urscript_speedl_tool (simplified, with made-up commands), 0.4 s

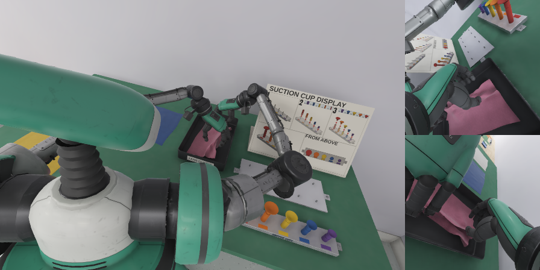R 156 547 713, 2 99 11, -93 -2 36, 22, tips 16 30 123, 21 67 125, 4 67 125, -13 67 122, -28 69 109. L 109 546 577, 3 100 5, -95 1 32, 46, tips 15 -16 124, 21 -77 125, 4 -77 125, -12 -77 121, -28 -80 109. Base. Camera 619, 8 67 74, 99 -11 0

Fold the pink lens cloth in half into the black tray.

right: speedl(in_tool([0.007, -0.011, 0.056, 0.00, 0.04, 0.02]), a=5)
right: rq_move(193)
right: set_thumb([-0.001, 0.000, 0.002])
right: set_index([0.000, -0.002, 0.000])
right: set_middle([0.000, -0.002, 0.000])
right: set_ring([0.000, 0.000, 0.000])
right: set_little([0.000, 0.000, 0.000])
left: speedl(in_tool([0.001, -0.009, 0.053, -0.01, 0.03, 0.01]), a=5)
left: rq_move(133)
left: set_thumb([0.000, 0.000, 0.000])
left: set_index([0.000, 0.000, 0.000])
left: set_middle([0.000, 0.000, 0.000])
left: set_ring([0.000, 0.000, 0.000])
left: set_little([0.000, 0.000, 0.000])
set_base([0.000, 0.000, 0.000])
